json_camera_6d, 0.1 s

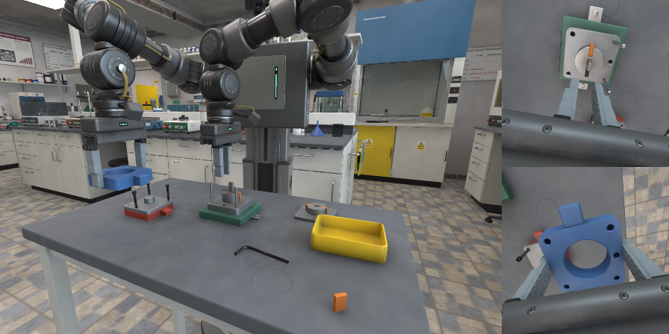R -272 17 532, 0 97 23, -44 21 -88, 92. L -71 10 645, 1 97 23, -49 20 -85, 20. Camera 267, 0 -97 -23
{"right": {"position": [-0.272, 0.017, 0.532], "rotation": [0.899, 0.097, -0.426, -0.437, 0.207, -0.875], "gripper": 0.092}, "left": {"position": [-0.071, 0.010, 0.645], "rotation": [0.869, 0.104, -0.483, -0.494, 0.201, -0.846], "gripper": 0.020}}

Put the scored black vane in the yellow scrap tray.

{"right": {"position": [-0.271, 0.013, 0.531], "rotation": [0.900, 0.097, -0.426, -0.437, 0.207, -0.875], "gripper": 0.082}, "left": {"position": [-0.080, 0.015, 0.648], "rotation": [0.898, 0.093, -0.430, -0.440, 0.199, -0.875], "gripper": 0.020}}
